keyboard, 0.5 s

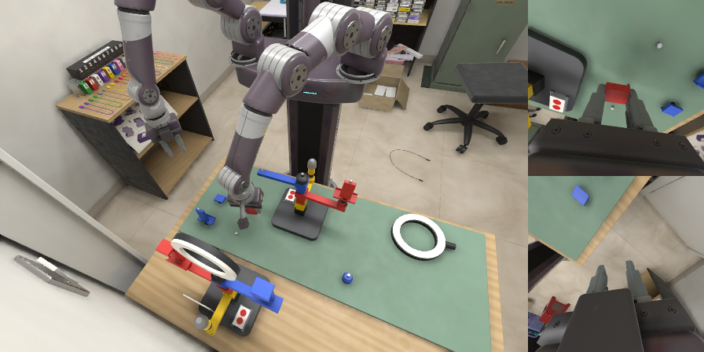R -357 568 590, 1 100 1, -90 1 -43, 33. L -111 696 424, 6 97 22, -99 3 16, 35. Base. Camera 765, -8 78 62, 99 11 0

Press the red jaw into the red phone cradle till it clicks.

L> d55 r51 s41 k5 q38 l1 x35
